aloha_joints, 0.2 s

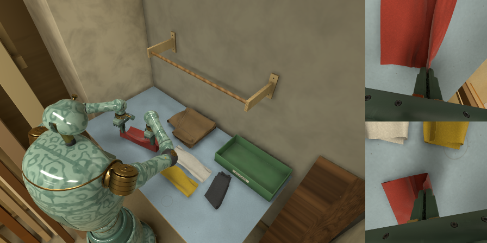R joints 62 12 -60 81 112 -138 19, 478 -64 70, -14 0 -99, -99 0 14, 3. L joints 74 34 -78 90 116 -115 3, 478 180 70, -14 1 -99, -99 0 14, 3. Torso joints 350. Base. Camera -227 -674 1158, 62 34 -70, 46 -89 -2
[1.291, 0.597, -1.364, 1.569, 2.026, -2.016, 0.046, 0.02, 1.086, 0.216, -1.042, 1.414, 1.951, -2.402, 0.337, 0.02, 0.350, 0.000, 0.000, 0.000]

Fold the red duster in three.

[1.299, 0.538, -1.362, 1.427, 2.062, -2.040, -0.021, 0.04, 1.109, 0.160, -1.014, 1.252, 1.938, -2.400, 0.239, 0.00, 0.350, 0.000, 0.000, 0.000]
